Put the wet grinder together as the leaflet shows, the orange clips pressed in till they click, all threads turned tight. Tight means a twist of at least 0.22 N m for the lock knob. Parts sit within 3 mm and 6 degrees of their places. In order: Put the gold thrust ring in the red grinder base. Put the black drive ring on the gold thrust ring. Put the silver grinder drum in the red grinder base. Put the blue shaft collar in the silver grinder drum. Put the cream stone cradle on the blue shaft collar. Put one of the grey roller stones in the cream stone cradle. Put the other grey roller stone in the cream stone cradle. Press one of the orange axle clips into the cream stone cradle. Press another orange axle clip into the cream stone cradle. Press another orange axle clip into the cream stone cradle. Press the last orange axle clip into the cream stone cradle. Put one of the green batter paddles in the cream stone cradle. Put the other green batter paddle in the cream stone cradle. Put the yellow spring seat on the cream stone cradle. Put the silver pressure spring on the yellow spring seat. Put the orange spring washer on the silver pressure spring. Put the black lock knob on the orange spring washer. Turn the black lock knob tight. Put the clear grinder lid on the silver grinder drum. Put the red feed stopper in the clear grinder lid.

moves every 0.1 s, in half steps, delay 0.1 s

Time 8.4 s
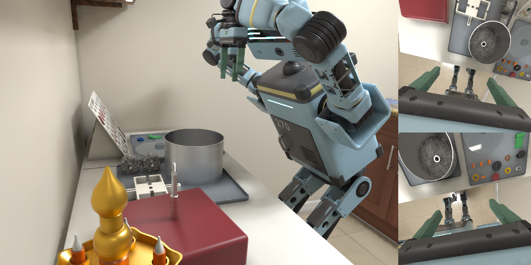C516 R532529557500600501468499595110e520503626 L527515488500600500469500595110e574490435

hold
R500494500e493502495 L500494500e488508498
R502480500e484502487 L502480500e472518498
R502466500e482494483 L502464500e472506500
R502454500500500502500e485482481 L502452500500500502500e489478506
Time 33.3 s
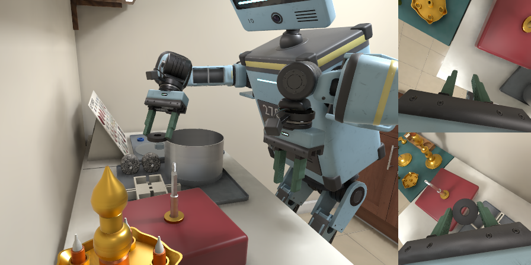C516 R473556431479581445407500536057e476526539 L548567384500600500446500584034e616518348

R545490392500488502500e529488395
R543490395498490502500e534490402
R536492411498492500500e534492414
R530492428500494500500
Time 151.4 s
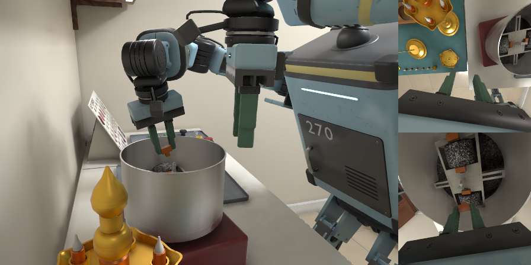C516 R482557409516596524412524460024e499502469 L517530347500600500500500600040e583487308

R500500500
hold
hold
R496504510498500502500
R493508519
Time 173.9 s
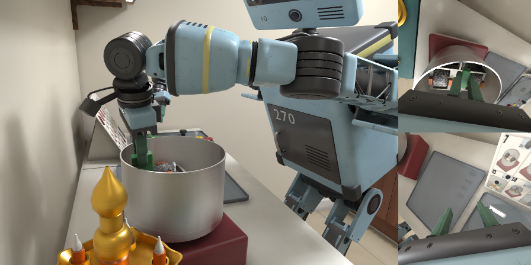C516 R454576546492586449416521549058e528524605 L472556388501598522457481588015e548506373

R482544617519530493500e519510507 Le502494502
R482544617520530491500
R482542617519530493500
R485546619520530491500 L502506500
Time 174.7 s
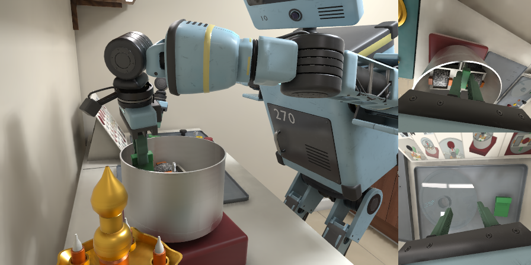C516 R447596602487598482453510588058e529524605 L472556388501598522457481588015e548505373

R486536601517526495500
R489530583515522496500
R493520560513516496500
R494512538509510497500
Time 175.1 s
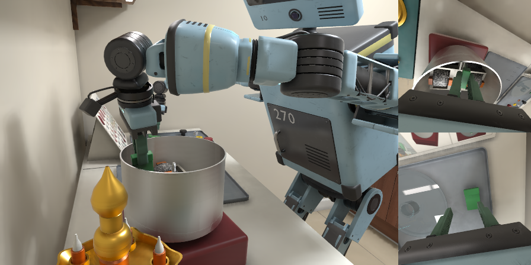C516 R446602620489599494467502595058e523525603 L472556388501598522457481588015e548505373

R497508520
R499504508502502500500
R500500502
hold
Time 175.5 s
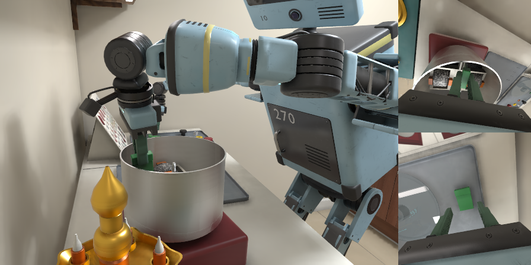C516 R445603623490599497471500596058e520525601 L472556388501598522457481588015e548505373

hold
hold
R500508500 L498508500500498500500
R498518500500500498500 L498516500500496502500
R498534500 L500522500
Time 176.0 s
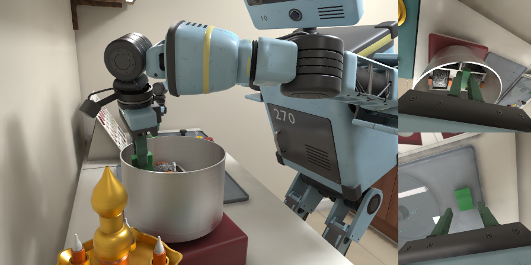C516 R445604623490599497471500596058e519525601 L472557388501598521457481588015e548505373

R496544499500500498500 L500520498
R500544502 L499512496
R498538500 L497504491
R500528500 L499504494496500499500
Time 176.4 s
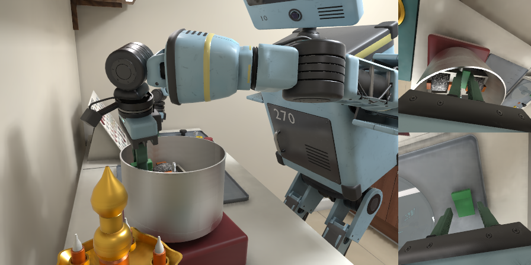C516 R444614623492600497471500596058e513528597 L471560387500598522456481588015e548507372

R500518500 L498504500490502498500
R500510500 L498508510480502501500
L499510516475500502500
L500506510484500501500
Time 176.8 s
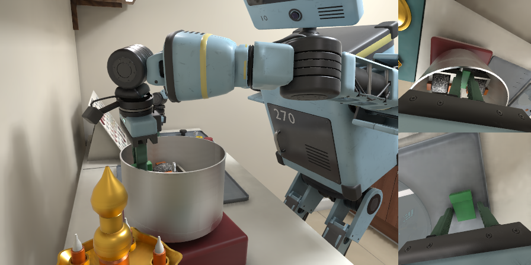C516 R444617623491600497471500596058e512529596 L471562388500599511457490590015e548506373

hold
hold
R500500500500500498460
R500500500500500498460 L500500502
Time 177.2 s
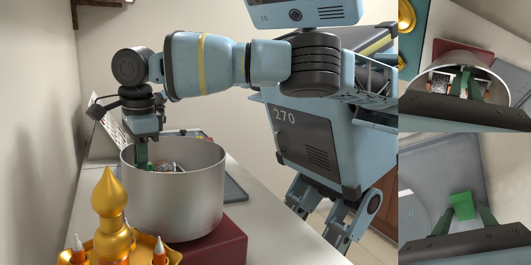C516 R444617623492600497471500596057e512529596 L471562389500600506457494590015e548505374

R500502500500500500460
R500500500500500502460
R500500500500500500490
R500500500500500500490
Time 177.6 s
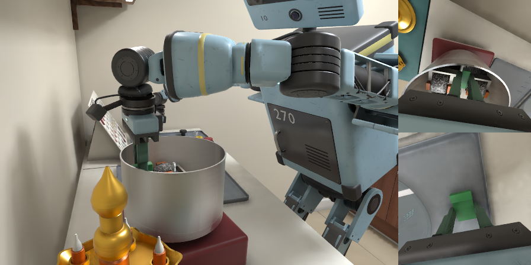C516 R444617623492600497471500596043e512529596 L471562389500600506457494590015e548505374

R500500500500500500490 L500500500
hold
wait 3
R500490500 L500504502496500501500
R500476498 L499512506492500501500
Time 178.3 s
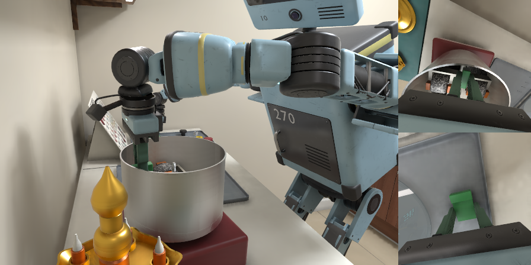C516 R444617623492600497471500596042e512529596 L471562389500600506457494590015e548505374

R502454490500496502500 L501522506490500500500
R504440472496492501500 L501530504492500501500
R508444436489486502500 L500534502
R514456399485476506500 L498534502
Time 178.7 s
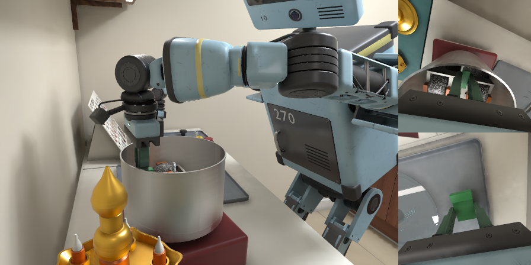C516 R445606619491599495467502594043e521525602 L471567390499600499457500590015e547506375

R517460381481472507500 L500528502
R517460377479470507500 L500518500500500500512
R518460375479470507500 L500508500
R520462376479470507500e520502511 L500500500
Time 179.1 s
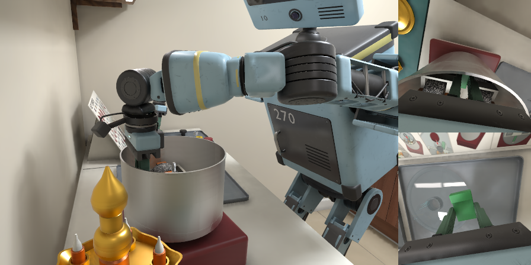C516 R448597593488597480447511584043e529523606 L471573390499600499457500590025e546508375

R520460376479470507500e513504506 L500490500
R520460374481470507500e502502500 L500478500
R520460376481470507500e494500497 L500458500
R520460376479470507500e489502494 L500444500
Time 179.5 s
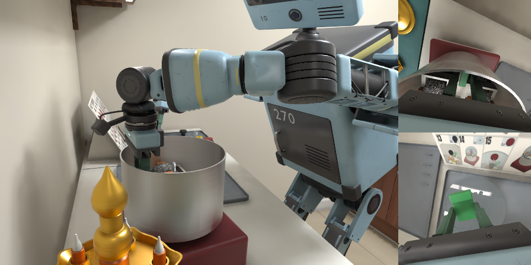C516 R452589569488593466431517570042e531524607 L471570390499600499457500590027e547507375

R519458378479470507500 L501428504502500500500
R521460378481470507500 L502422512506500503507
R521460378481470507500 L505426533513500506500
R521458378481470507500 L511434558521498509500
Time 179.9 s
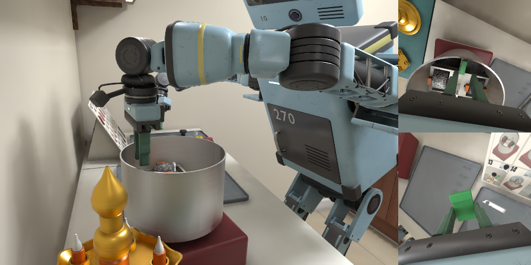C516 R456581542493586450416522550042e527523605 L471555392498600501457498590034e548500375

R521458378480470509500 L513436583528498513500e527468480
R521460380480470509500 L515438596534500515500
R523458380481470507500 L515440598536500516500
R523458380481472507500 L514446589534498515500
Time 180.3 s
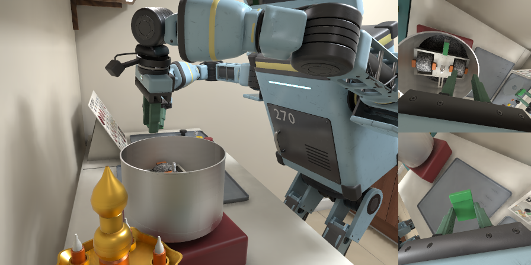C516 R460572515501578437406521525042e517523600 L474541409489597521458476587034e553494371

R521458380481472507500e440490454 L512454575528498513500
R521458382481470507500e438486446 L509464558523500510500
R521458382481470507500 L506476539515500506500
R523460382481472507500 L504486523510500504500
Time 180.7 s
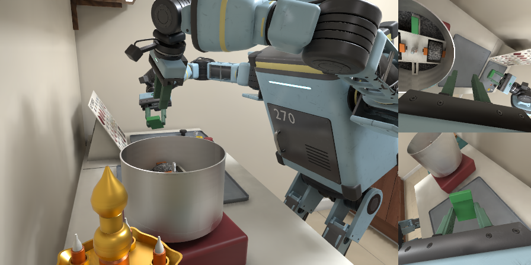C516 R465561485514567427402517497042e500520585 L477530426479588542461453579034e556493367

R523458382480472509500 L500492510
R522458384480470509500e444496418
R522460386481472507500e449496413
R521460390481474507500e457500414
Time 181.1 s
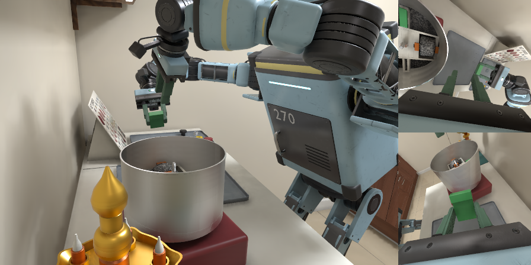C516 R470552459528558423404509473042e488520567 L477529428478587545461450577034e556493367

R519466408485478506500e464504417
R515474428489482504500e474504431
R510482451491488505500e483502451
R507490471493492503500
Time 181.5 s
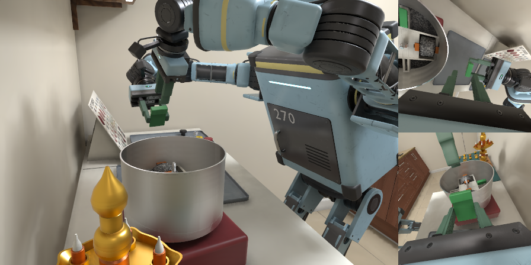C516 R473546441537551423409503458042e482520555 L477529428478587545461450577034e556493367

R504496488
hold
hold
hold
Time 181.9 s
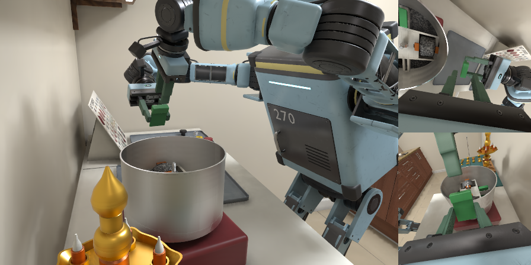C516 R474545437539550423411500455042e481521551 L477529428478587545461450577034e556493367

hold
L499506504
L499512508
L496522512498500502500
L492528515496500501500
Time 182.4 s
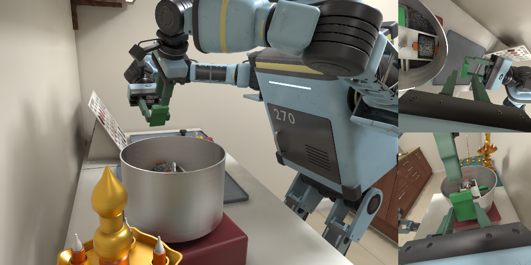C516 R474545437539550423411500455042e481521551 L477531429478587545461450578034e556494368

L491532517
L492530515
L494524511
L497514508
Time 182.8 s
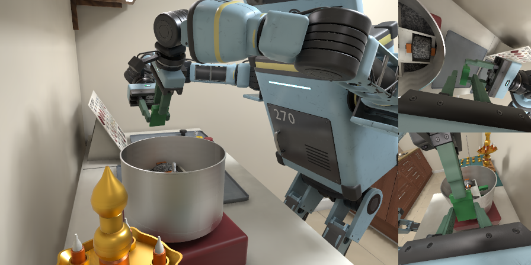C516 R474545437539550423411500455042e481521551 L475537433477587543461451578034e553496369

L497508504
hold
hold
L500500500500500500466
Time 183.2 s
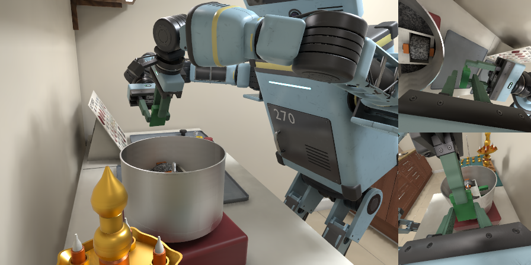C516 R474545437539550423411500455042e481521551 L475539434477587543461451578034e553497370

hold
hold
hold
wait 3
R498498500500500500515
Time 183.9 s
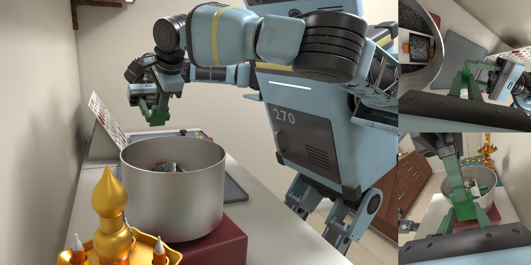C516 R474545437539550423411500455042e481521551 L475539434477587543461451578015e553497370

hold
R500500500
hold
R500500502500500500493 L500498500
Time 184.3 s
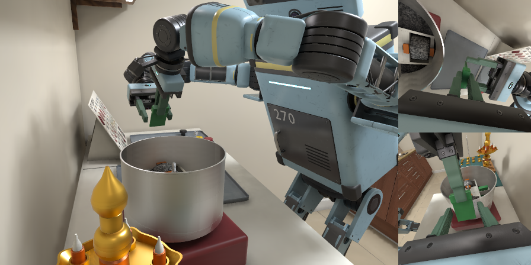C516 R474544437539550423411500455057e481521551 L475539434478587543461451578015e553497370

R494494509 L503490496
R491488519 L508480489
R486482540500504498500 L518468475498500500500
R482482562503510494500 L531462458492500499500e532468479
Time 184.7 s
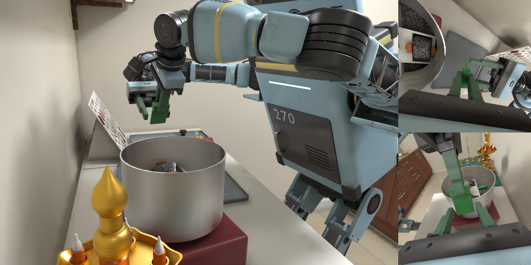C516 R473543440539550423411500455050e482521552 L476536432477587543461451578015e554496369

R491496584508522489500e532488582 L550478439482500497500e543462468
R505516598511534483500e550490605 L567500422475500494500e555470458
R513530609513542480500 L577512409471500493500
R516538614516546476500 L577520409470502495500
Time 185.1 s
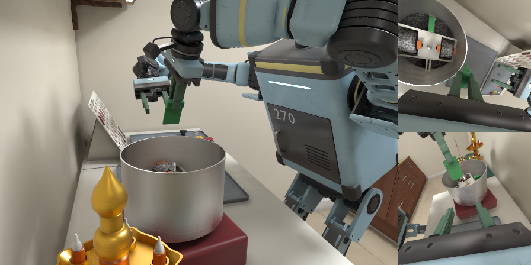C516 R472544460527552419404511475050e489519570 L488533417479593530460464584015e563490362

R518540614516546474500 L565546423475502494500
R518540616516546476500 L547570445481500495500e535510469
R516540618516548476500 L525580472488500496500e515518480
R516540618516548476500 L507570491e500522490
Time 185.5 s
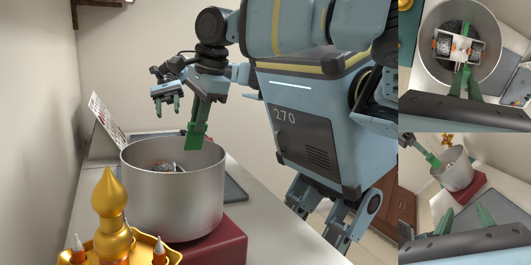C516 R476552486507558419405530513050e509521593 L501544402482597514460480590015e574490353

R516542616516546476500 L500552500
R518542618516546474500 L500532500
R518540618516548474500e613510540 L500514500
R520542619516548476500e615508530
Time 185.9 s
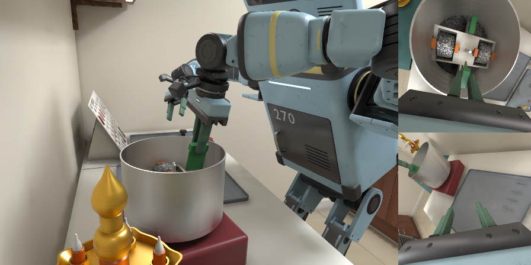C516 R480561512490568427424542549050e534524608 L501554402483598513460481590015e574494351

R519544621516546476500e604496519
R519546621518546477500e597490511
R519546621518548477500e588486504
R521548621516548476500e579480498
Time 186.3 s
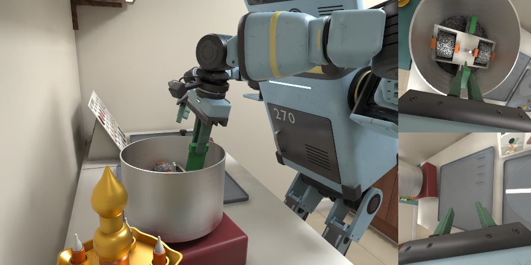C516 R486572542478580444461545580050e563523612 L501554402483598513460481590015e573494351

R521546621516546476500e567476496
R521546621516546476500e554474494
R521546621516548476500e542474492
R524546619518548477500e530474493
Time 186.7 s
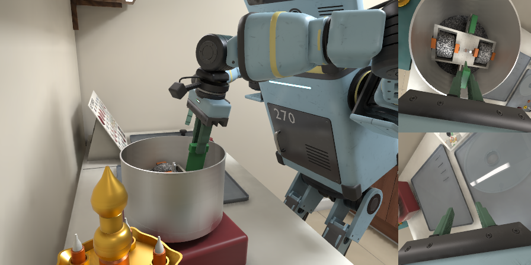C516 R490581565476589460495540592050e574519611 L501554402483598513460481590015e574494351

R526546619518546477500e519474495
R525546621516546476500e507476497
R525546621516548476500e494480499
R526546619516548476500e488484500
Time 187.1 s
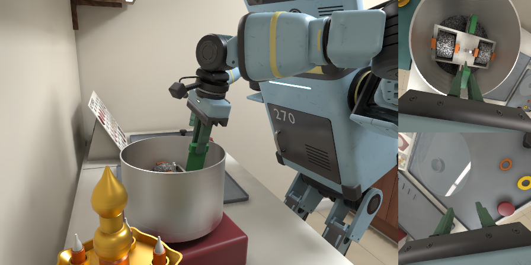C516 R496591592482596479535526590050e578513610 L501554402483598513460481590015e574494351

R524544615516544478500e477490502
R524540607515542480500e473494504
R522532591513536482500e473496504
R519526572510528485500e477500502
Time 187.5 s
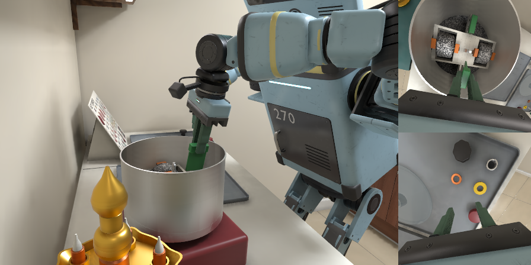C516 R502600617494600494566508575050e575511611 L501554402483598513460481590015e574494351

R511516548507518491500
R506510527505510495500
R502504512503506496500
hold
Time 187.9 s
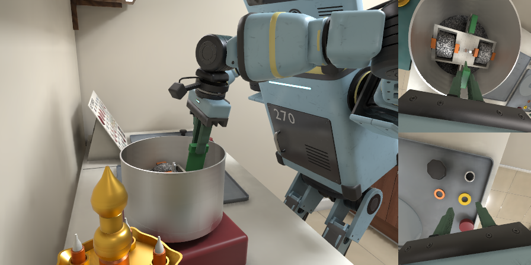C516 R505603626500600499575500566050e570511611 L501554402483598513460481590015e573494351

hold
hold
hold
R500508500 L508504503500500502500
R500518500 L515510508
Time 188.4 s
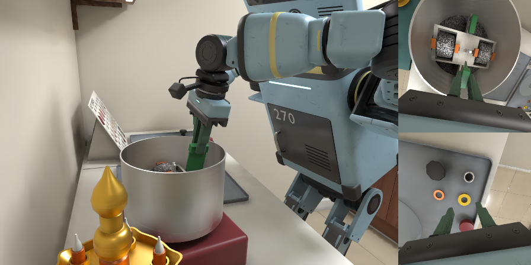C516 R505604626501600500576500565050e570511611 L502555402482598513460481590015e574494351

R498532502 L519516511499500504500
R497542504 L519520509
R498542502 L513520506
R498536500502500502500 L506518501
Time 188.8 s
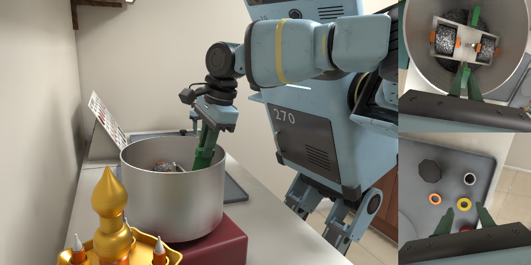C516 R504611626501600499576500566050e567513612 L505558404481597513461480590015e575495349

R500526500 L505512497
R500516500 L507506495
R500508500 L507504497496500497500
R500504500 L502504500493500493500
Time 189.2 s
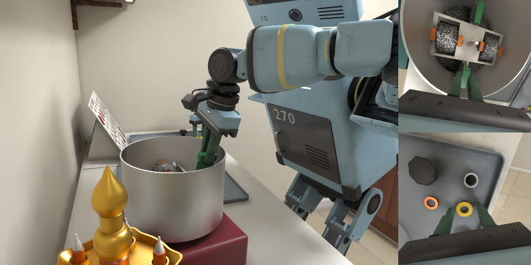C516 R504616626500600500575500566050e564515612 L506560403481597513461480590015e576496348

L493508507488500484500
L486512510485498479500
L489508508490498486500
hold
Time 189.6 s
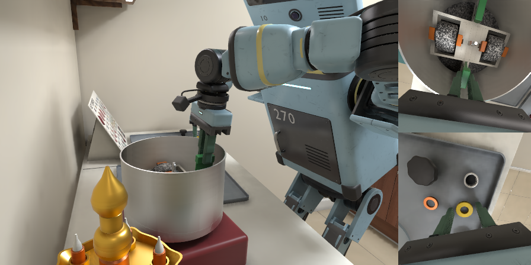C516 R504617627500600500576500566050e564516612 L504562405493600503459494591015e567494355

hold
R502500498500500500460
R500500500500500500460
R500500500500500500460
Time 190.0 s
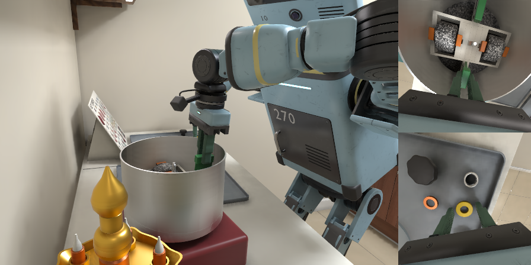C516 R504616626500600500575500566050e564516612 L505562405492600504458494591015e568494355

hold
hold
R500500500500500500460
R500500502500500500490
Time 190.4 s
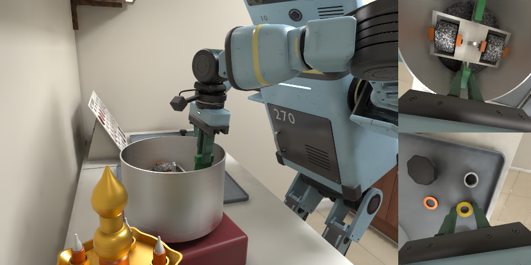C516 R504616626500600500576500566036e564515612 L505562405493600504459494591015e568494355

R500500502500500500490
R500500500500500500490
hold
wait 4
R500490500e510500500 L498504502498500498500
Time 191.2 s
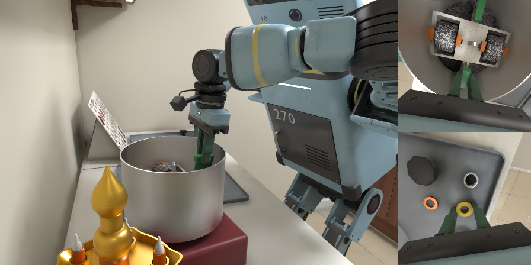C516 R504616626500600500576500566036e564515612 L504562405493600504459494591015e568494355

R500476498500498500500e512498500 L495512503495500493500
R497460483500494500500e516486499 L495522503493500493500
R489450464498488500500e517478497 L496530501495500495500
R484448435498478500500e509478497 L498536502
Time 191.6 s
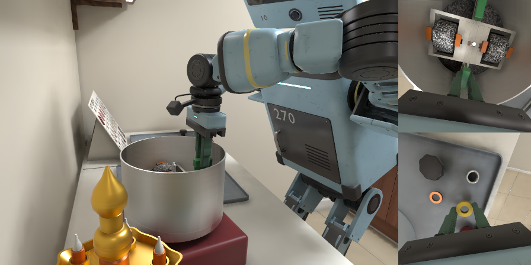C516 R503610624499600500573500568036e567514612 L504565406497600500458499591015e564495358

R478452405500468500500e498482498 L498536500
R474452393500464500500e490484498 L498526500
R475454391500462498500e482492499 L500518500500500498512
R475454389498462500500
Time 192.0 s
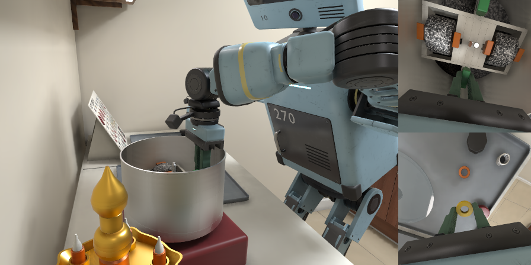C516 R498599604500600500555500584036e567510611 L504572406498600499458499591015e562498358

R475456387498464500500 L500500500500500500500
R477458387500464500500 L500488500
R478460385500462500500e447514502 L500478500
R480460385498462500500e436522498 L500458500
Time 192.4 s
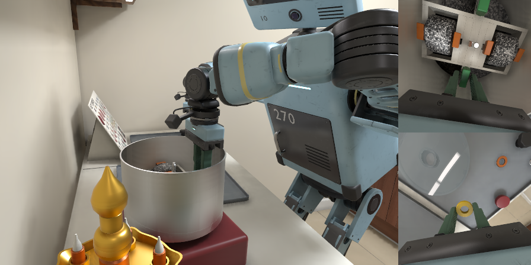C516 R493589579500600501529500596036e559509611 L504571406498600499458500591027e562498358

R479460387498464500500e422524492 L500438500
R482462386500464500500e411526486 L507424495
R484462384500464500500e400530476 L516424486
R486460384498464500500e398530468 L540436466
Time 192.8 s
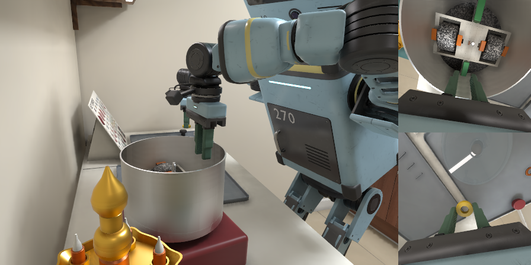C516 R488581554500600500501500600036e543514610 L505557405498600499458500591027e565492358

R488460385498464500500e391534457 L563452445500498498500e574478457
R488462383500466500500 L580466432e589490447
R488462383500466500500 L587476425500498498500e600500445
R490462385500464500500 L589486423500496498500e603510449
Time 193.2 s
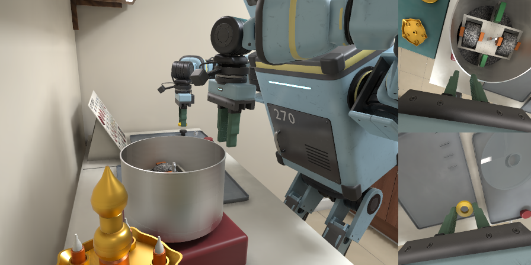C516 R484571525500600500471500596036e512523596 L521546390498600500457500590027e586488347

R492462385500464500500 L589492423e606520454
R494462384500464500500 L589502425500498498500e606532460
R496462384500464502500 L584506428500498498500e602538468
R500462385500466502500 L572508439e589536478
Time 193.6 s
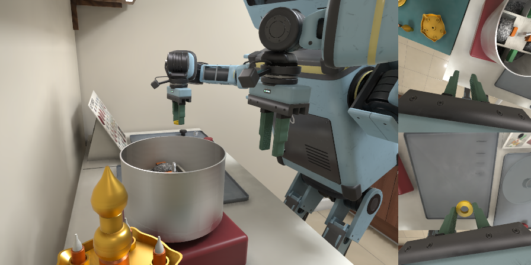C516 R482562499500600500446500584036e491525573 L541546374499600500455499589027e609494338

R502462383500466500500e442482381 L558506451498498498500
R502464383500464500500e454468381 L538504467
R502464385500464500500e467450386 L521502481
R502462385498466500500e479450389 L509500491
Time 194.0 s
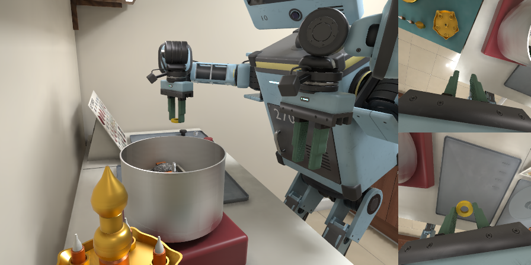C516 R483554473501600500425500567036e480518547 L550547366500600500454500589027e620499336

R500462383498466502500e490452387
R502464383498464502500e499454389 L500500500
R502464383498464502500e509458390
R505472381500464502500
